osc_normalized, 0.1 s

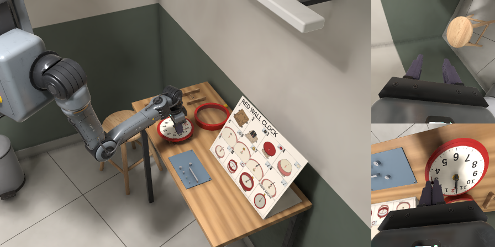R 470 -376 87, 11 -7 -99, 54 84 0, 7. L 416 227 129, 82 2 -57, -57 20 -80, 50. Base. Camera -573 -1083 1279, 62 40 -68, 54 -84 0

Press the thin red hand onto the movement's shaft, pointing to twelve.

[0.075, 0.072, -0.004, 0.000, 0.000, 0.000, 1.00, 0.000, 0.000, 0.000, 0.000, 0.000, 0.000, -0.07, 0.000, 0.000, 0.000]
